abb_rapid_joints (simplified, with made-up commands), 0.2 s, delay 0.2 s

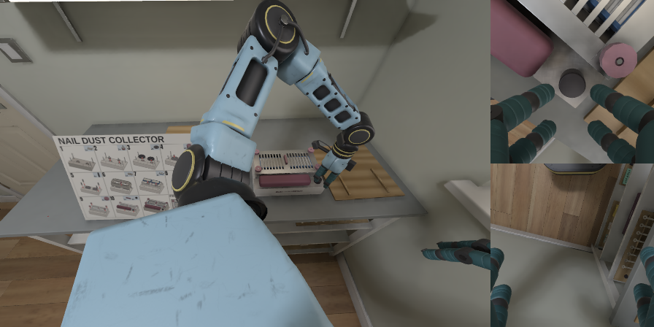R joints 108 22 -87 99 108 -97 -11, 410 -21 275, 0 0 -100, 0 100 0, 112, tips 19 -66 131, 19 66 131, -19 66 131, -19 -66 131. L joints -44 135 18 106 117 -52 -124, 456 319 96, 0 0 -100, 91 42 0, 29, tips 18 23 131, 19 -23 131, -19 -22 131, -19 22 131. Torso joints 700. Base. Head 72 49. Camera 78 76 577, 20 63 -75, 95 -30 0
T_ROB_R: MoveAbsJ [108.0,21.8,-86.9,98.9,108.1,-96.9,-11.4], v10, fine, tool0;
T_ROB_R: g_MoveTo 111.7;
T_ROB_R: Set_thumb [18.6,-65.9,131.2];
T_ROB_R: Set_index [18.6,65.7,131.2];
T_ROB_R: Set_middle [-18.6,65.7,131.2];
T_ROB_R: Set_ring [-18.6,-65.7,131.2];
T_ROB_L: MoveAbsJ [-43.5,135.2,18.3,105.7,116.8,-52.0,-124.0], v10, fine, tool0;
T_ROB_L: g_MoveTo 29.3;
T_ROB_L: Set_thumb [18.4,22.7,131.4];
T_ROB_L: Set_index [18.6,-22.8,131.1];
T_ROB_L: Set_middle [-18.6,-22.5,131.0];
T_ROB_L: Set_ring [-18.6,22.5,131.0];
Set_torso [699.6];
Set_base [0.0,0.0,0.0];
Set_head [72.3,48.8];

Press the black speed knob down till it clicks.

T_ROB_L: g_MoveTo 11.7;
T_ROB_L: Set_thumb [18.4,12.2,131.4];
T_ROB_L: Set_index [18.6,-14.2,131.0];
T_ROB_L: Set_middle [-18.6,-13.9,131.0];
T_ROB_L: Set_ring [-18.6,13.9,131.0];
Set_base [-0.1,0.1,0.0];
